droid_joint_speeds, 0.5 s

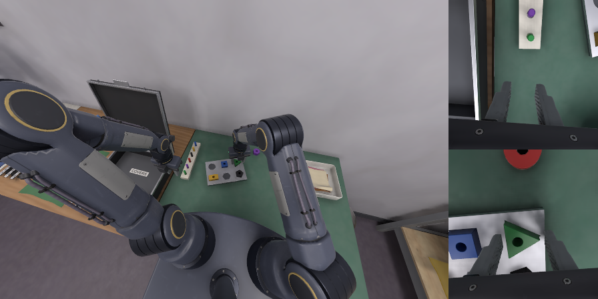R joints -38 71 -19 78 1 42 6, 496 50 836, 0 0 -100, 40 -92 0, 54. L joints 22 11 -1 131 -33 35 4, 298 325 947, 0 0 -100, -1 -100 0, 30. Torso joints 573. Base. Head 14 54. Camera 43 19 1577, 56 14 -81, 24 -97 0

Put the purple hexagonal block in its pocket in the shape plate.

[0.02, -0.11, -0.02, -0.01, -0.01, 0.12, 0.00, 0.51, 0.00, 0.00, 0.00, 0.00, 0.00, 0.00, 0.00, 0.72, 0.000, 0.000, 0.000, 0.000, 0.00, 0.00]
